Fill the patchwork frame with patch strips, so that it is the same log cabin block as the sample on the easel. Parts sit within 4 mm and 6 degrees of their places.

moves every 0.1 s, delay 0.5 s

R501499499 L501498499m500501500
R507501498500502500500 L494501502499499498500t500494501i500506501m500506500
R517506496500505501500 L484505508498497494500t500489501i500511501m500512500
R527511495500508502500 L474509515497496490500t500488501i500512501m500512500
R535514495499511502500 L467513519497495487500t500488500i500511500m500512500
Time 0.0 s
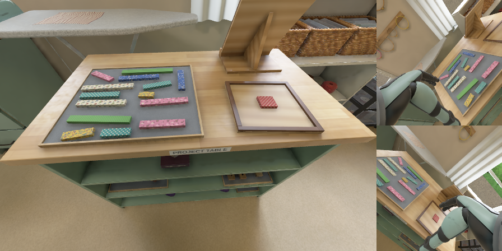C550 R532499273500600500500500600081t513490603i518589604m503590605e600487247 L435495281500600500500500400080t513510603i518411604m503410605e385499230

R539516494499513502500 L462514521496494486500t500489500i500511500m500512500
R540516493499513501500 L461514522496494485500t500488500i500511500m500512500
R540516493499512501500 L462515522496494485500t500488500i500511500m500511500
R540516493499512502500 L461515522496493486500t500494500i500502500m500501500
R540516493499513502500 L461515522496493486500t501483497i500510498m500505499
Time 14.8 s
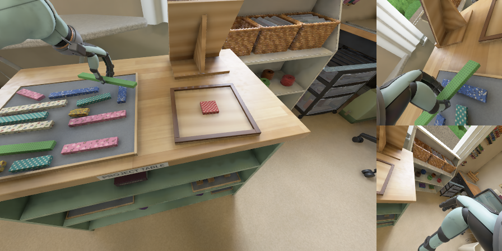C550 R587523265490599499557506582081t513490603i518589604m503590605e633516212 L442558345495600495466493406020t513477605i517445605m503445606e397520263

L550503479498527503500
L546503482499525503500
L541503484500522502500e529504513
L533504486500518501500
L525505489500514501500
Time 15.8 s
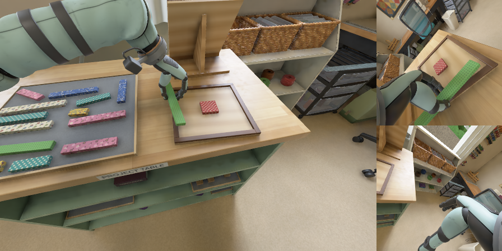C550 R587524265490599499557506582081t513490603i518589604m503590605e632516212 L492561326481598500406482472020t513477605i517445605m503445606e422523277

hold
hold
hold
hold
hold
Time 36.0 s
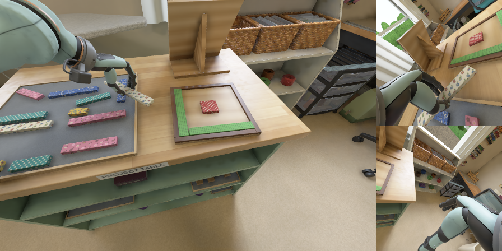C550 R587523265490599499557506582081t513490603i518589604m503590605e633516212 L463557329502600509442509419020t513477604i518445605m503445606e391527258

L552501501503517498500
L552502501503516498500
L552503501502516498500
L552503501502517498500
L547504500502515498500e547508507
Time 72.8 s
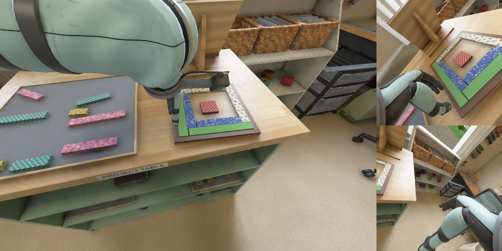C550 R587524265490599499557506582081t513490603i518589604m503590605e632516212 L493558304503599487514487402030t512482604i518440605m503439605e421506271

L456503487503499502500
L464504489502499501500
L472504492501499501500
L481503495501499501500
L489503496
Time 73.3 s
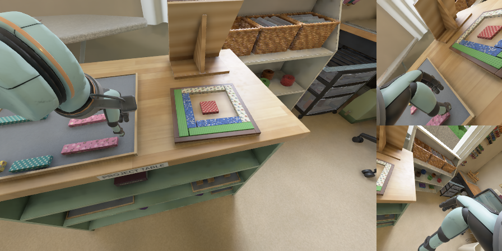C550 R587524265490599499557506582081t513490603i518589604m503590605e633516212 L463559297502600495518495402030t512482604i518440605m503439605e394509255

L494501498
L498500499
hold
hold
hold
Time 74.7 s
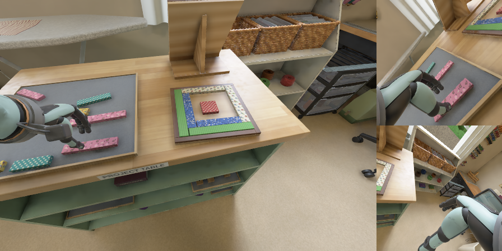C550 R587524266490599499557506582081t513490603i518589604m503590605e633516212 L444562292500600500520500402030t512482604i518440605m503439605e380515237

L499514499t501499500i500501500m500500501
L500510499t500495499i500503499m500502500
L500505499t500498500i500504500m500504500
L500502499t500498501m500505500
Lt500503501i500498501m500505500
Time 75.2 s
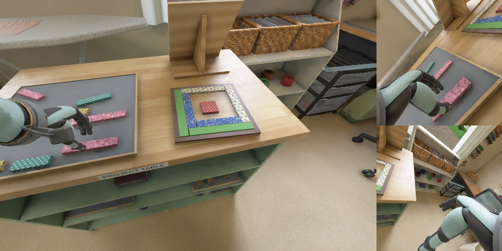C550 R587524266490599499557506582081t513490603i518589604m503590605e633516212 L444565292500600500520500402029t512482604i518440605m503439605e380515238

Lm500505500
L500500499t500499500i500501500m500501500
Lt500494499i500505499m500501499
L500497499t501489498i500508498m500501499
L500487499t501488497i500508498m500503499
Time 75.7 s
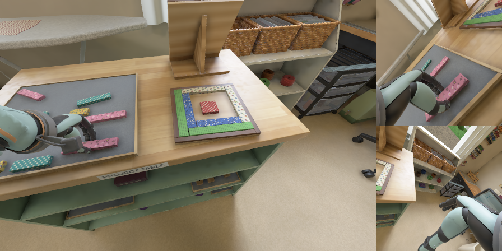C550 R587524266490599499557506582081t513490603i518589604m503590605e633516212 L444569292500600500520500402022t513478604i518444605m503442605e380517238

L501478499501501500500m500504499
L508479502501505501500
L517484507501510501500
L529488512502516501500
L538490515503520501500
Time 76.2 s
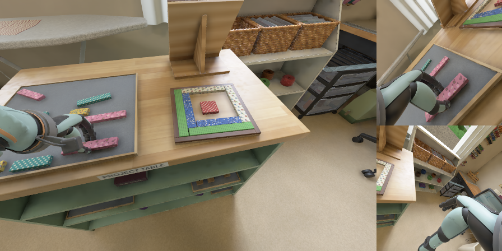C550 R587524266490599499557506582081t513490603i518589604m503590605e633516212 L444569292500600500520500402021t513479604i518445605m503444605e380517238

L543492517504523501500
L545494518504524501500
L546496519504524500500
L546496519504525499500e523508528
L545497520504525499500
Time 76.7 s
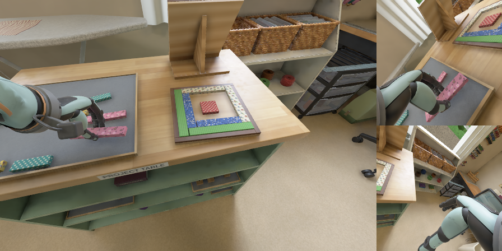C550 R587524266490599499557506582081t513490603i518589604m503590605e633516212 L454560296499600502501502400020t513478604i518445605m503445605e383514243

L544498520505524499500
L545500520505524498500
L545501521504524497500
L544501521504524497500
L543502521504524497500
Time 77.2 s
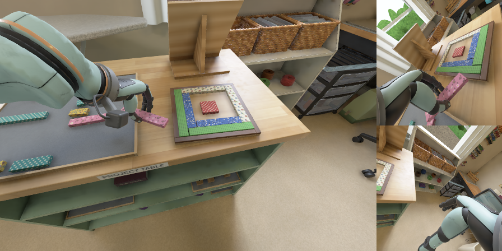C550 R587524265490599499557506582081t513490603i518589604m503590605e633516212 L476558306499600508461507408020t513478604i518445605m503445605e395516259

L544503520504524497500
L544503519504524497500
L541503517504522497500
L536504514503519497500
L530505511502516497500
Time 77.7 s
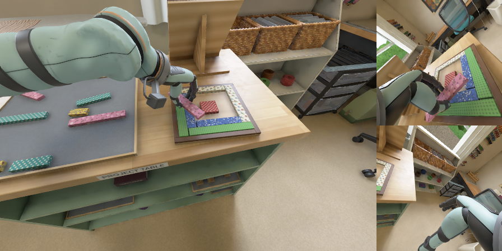C550 R587523265490599499557506582081t513490603i518589604m503590605e633516212 L501558318506599513424513436020t513478604i518445605m503445605e411524273

L523505508502513497500
L515505505502509498500
L508504503501505499500
L503501501501502499500
hold
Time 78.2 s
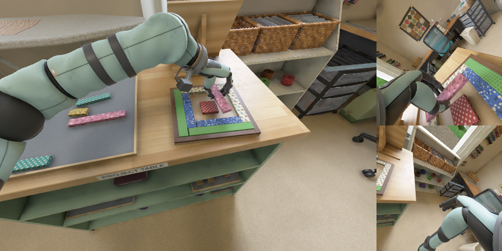C550 R587524265490599499557506582081t513490603i518589604m503590605e632516212 L527561328517598513405520477020t513478604i518445605m503445605e433534282

hold
hold
hold
hold
hold
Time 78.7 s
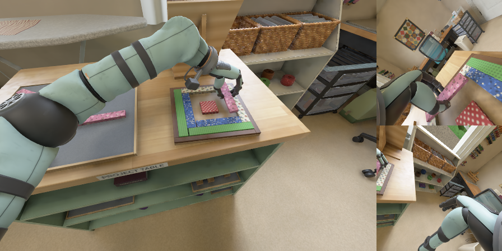C550 R586523265490599499557506582081t513490603i518589604m503590605e632516212 L533563331521597512403522489020t513478604i518445605m503445605e444539283

hold
L499504498501501500500
L499509497502502500500
L499507497
L500503497499500500500t500493499i499506499
L500502498495500499500t500498500i500502500m500501500
L500501499491500498500t500501500i500499500m500499500
L500500500493500499500t500501500i500498500m500498500
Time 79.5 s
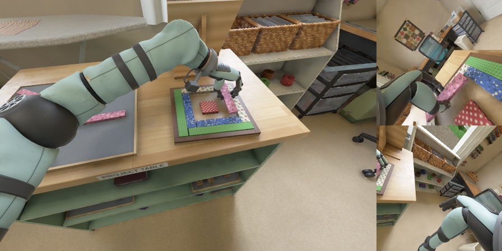C550 R586524265490599499557506582081t513490603i518589604m503590605e632516212 L533564331521597513403522490020t513478604i518445605m503445605e443540283

L500499500t500501500i500498500m500497500
L502498499t500502500i500497500m500497500
L504498499t500503500m500497500
L501497499t500502500i500497500
L498497499m500498500
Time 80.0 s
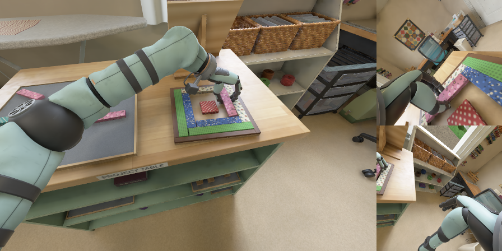C550 R586523265490599499557506582081t513490603i518589604m503590605e632516212 L533568330522597505403523489022t513480605i518444606m503444605e445543283

hold
hold
hold
L499491498
L497484498500499500500
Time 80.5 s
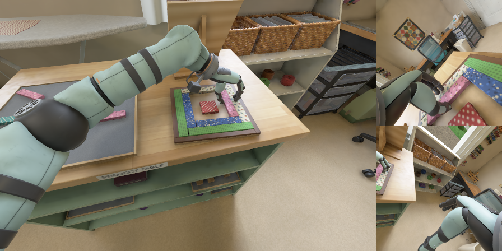C550 R586524265490599499557506582081t513490603i518589604m503590605e632516212 L535567331522597504403523489028t513482605i518441606m503441605e447542283

L488483499500497500500e491489500
L477485500500495501500
L463487501500493501500
L451490501499491502500
L445492502499490502500
L443494502499490502500
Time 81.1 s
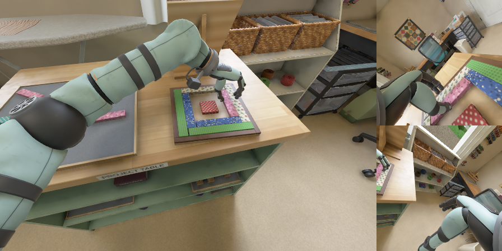C550 R586523265490599499557506582081t513490603i518589604m503590605e632516212 L535565331522597504403523489030t513482605i518440606m503439605e446540283

L442495502498490502500e458494486
L442496502498489502500
L442497502498489503500
L442497503498489503500
L442497503499489502500
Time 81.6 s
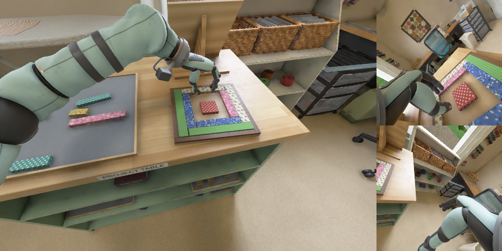C550 R586524265490599499557506582081t513490603i518589604m503590605e632516212 L513559332519598507406520474030t513482605i518440606m503439605e426536280

L442498503499489502500
L442498503498489502500
L443498503498490502500
L443499503498490503500e482494481
L443498503498489502500
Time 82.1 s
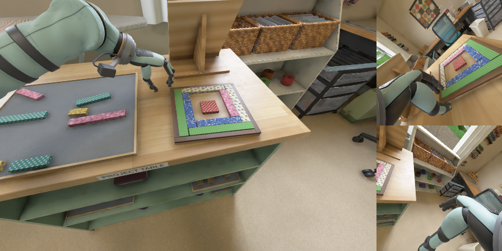C550 R587523265490599499557506582081t513490603i518589604m503590605e633516212 L485557334514599508411516456030t513482605i518440606m503439605e404533270

L443498503498489502500
L443499503498489502500
L443500503498489502500
L443500504498489502500
L444500503498489502500
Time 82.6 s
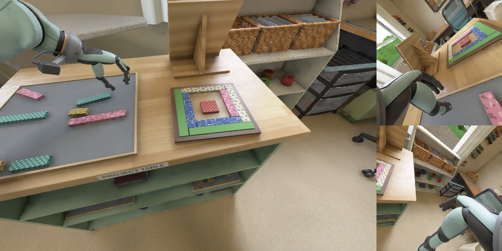C550 R587523265490599499557506582081t513490603i518589604m503590605e633516212 L450557336508599508423511437030t513482605i518440606m503439605e390531258

L444501503498489502500
L444501503498489502500e501498501
L444501502498489502500
L449502502499490502500
L455504502499491502500
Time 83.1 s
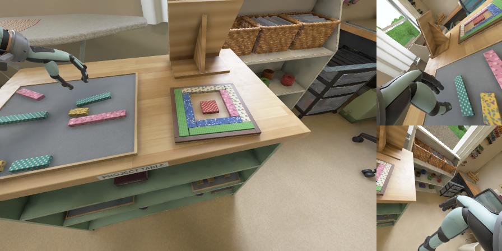C550 R587523265490599499557506582081t513490603i518589604m503590605e633516212 L418557339505600505438507422030t513482605i518440606m503439605e383529250

L463504502499492502500
L471504501499494501500
L481503500499496501500
L490503500500497501500
L496501499500498501500
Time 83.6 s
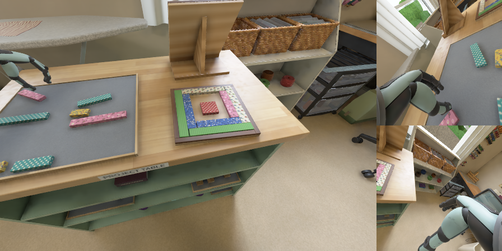C550 R587524266490599500557506582081t513490603i518589604m503590605e633516212 L387560341502600502455503411030t513482605i518440606m503439605e383530249

L499499499
hold
hold
hold
hold
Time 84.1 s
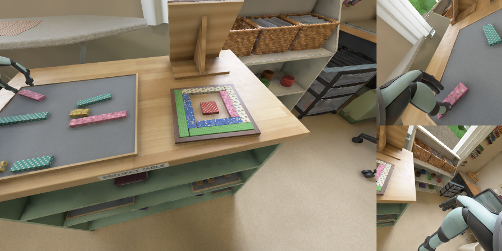C550 R587524266490599499557506582081t513490603i518589604m503590605e633516212 L373562342501600500464500407030t513482605i518440606m503439605e385531253

hold
L503498498
hold
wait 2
L501506499t500499500m500501500
L501513499
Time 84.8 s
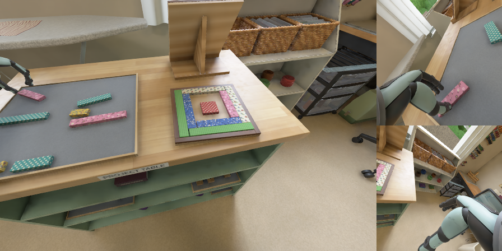C550 R587524266490599499557506582081t513490603i518589604m503590605e633516212 L372563342500600500465500406030t513482605i518440606m503439605e386531254

L501514499
L501510499t500497500i500504500m500503500
L501505499t500495500i500506500m500505500
L501502498t500495500i500506500m500505500
Lt500495500i500507500m500505500
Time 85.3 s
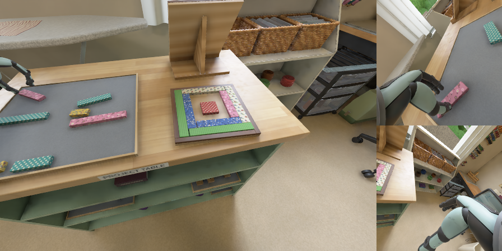C550 R587524266490599499557506582081t513490603i518589604m503590605e633516212 L372564342500600500465500406030t513482605i518440606m503439605e385532253

Lt500498499i500503499m500501499
Lt501494498i500505498m500501499
Lt501489497i499507497m501502499
L500497499t501488497
L501487499i499507498m500503499
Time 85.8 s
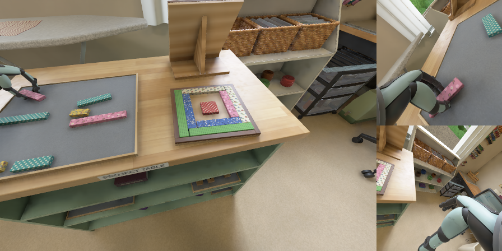C550 R587524266490599499557506582081t513490603i518589604m503590605e633516212 L372570342500600500465500406023t513479605i518444606m503443605e384534252

L504478498
L519477498501498501500
L534481498502496501500e492489487
L538487497502496500500
L533492498502497499500
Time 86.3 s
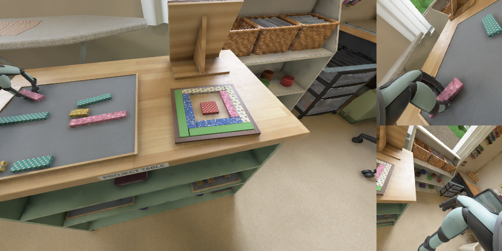C550 R587524266490599499557506582081t513490603i518589604m503590605e633516212 L372569342500600500465500406020t513478604i518445605m504444605e384534252

L520495499
L507498498
hold
hold
hold
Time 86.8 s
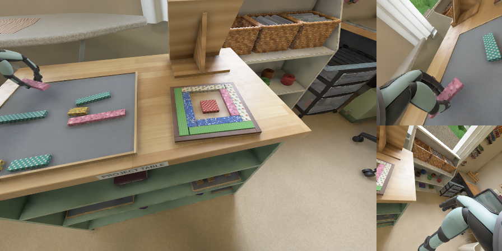C550 R587523265490599499557506582081t513490603i518589604m503590605e633516212 L386559341499600502470502405020t513478604i517445605m503445605e382528247

hold
B500497502
B500490509
B499479519
B499467529
B499457537
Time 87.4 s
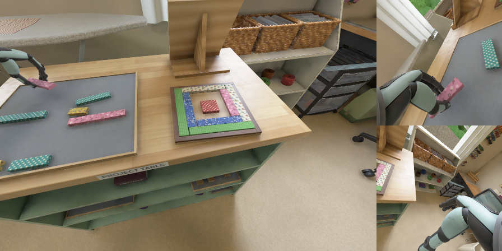C550 R587523265490599499557506582081t513490603i518589604m503590605e633516212 L389558341500600503470503405020t513478604i517445605m503445605e381527246

B499450544
B499444550
B500439554
B500436556
B500435557
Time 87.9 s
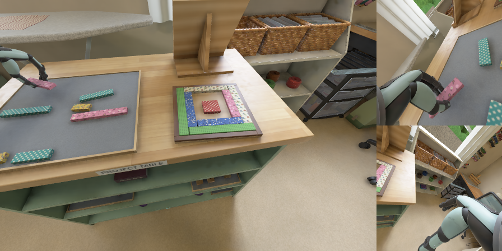C550 R587522265490600499557506582081t513490603i518589604m503590605e634516212 L390559341500600503470503405020t513478604i517445605m503445605e382527246

B500437555
B500441552
B500448546
B499456539
B499464531
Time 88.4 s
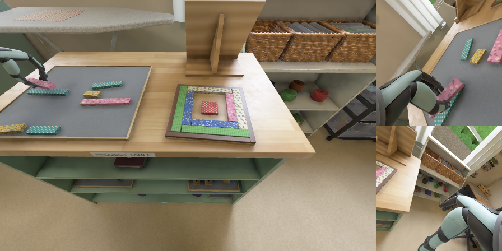C550 R587523265490599499557506582081t513490603i518589604m503590605e636516215 L389559341500600503470503405020t513478604i517445605m503445605e383527243

B499474523
B500486513
hold
hold
hold
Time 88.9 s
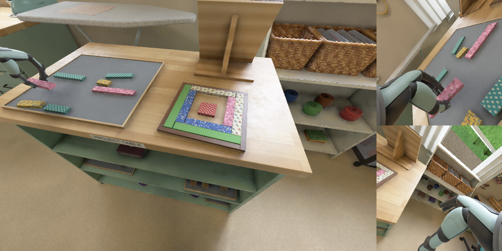C550 R587523265489599499557507582081t513490603i518589604m503590605e632516212 L389558341499600503470503405020t513478604i517445605m503445605e380527246

hold
hold
hold
hold
L511494498
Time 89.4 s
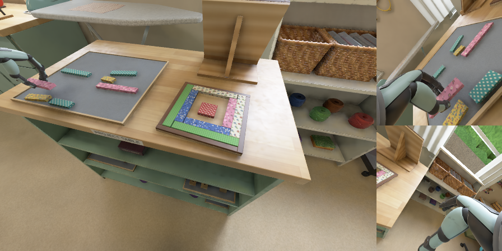C550 R586523265490599499557506582081t513490603i518589604m503590605e633515212 L389559341500600503470503405020t513478604i517445605m503445605e381527246

L524489498501500500500
L537489497502501500500
L547491497503501501500
L552494497503501501500
L555496497503501500500
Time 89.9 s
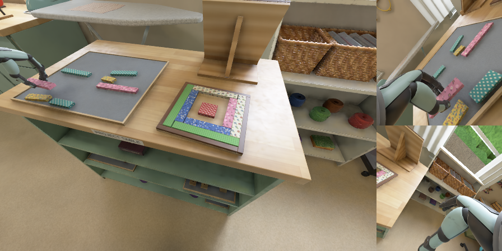C550 R587523265490599499557506582081t513490603i518589604m503590605e633516212 L389558341500600503470503405020t513478604i517445605m503445605e381527246

L556498497
L556499497502501500500e512498517
L556499497503501500500
L556499497503501500500
L555501497503501500500
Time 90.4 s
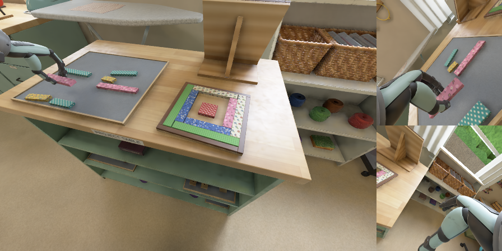C550 R587523265490599499557506582081t513490603i518589604m503590605e633516212 L410555340498600507469506405020t513478604i517445605m503445605e382525246

L555502497503501500500
L555502497503501500500
L555501497503501500500
L555502497503501500500
L555502497503501500500e536499524
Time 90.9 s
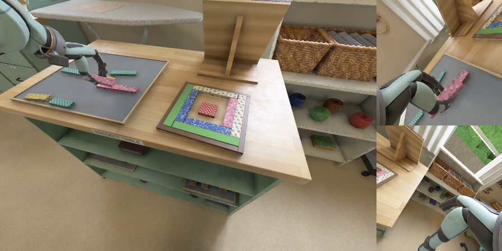C550 R587523265490599499557506582081t513490603i518589604m503590605e633516212 L441555339498599511468510406020t513478604i517445605m503445605e388524255

L555502497503501500500
L555502497503501500500
L555502496503501500500
L554502496503501500500
L550502496503501500500
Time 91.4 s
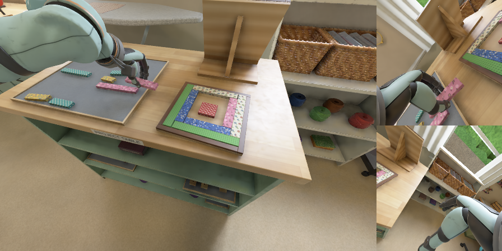C550 R587523265490599499557506582081t513490603i518589604m503590605e633515212 L469556338497599516467514407020t513478604i517445605m503445605e403525268

L544503496
L535504497502500500500
L527505497503500500500
L517504498
L510503498e511503501
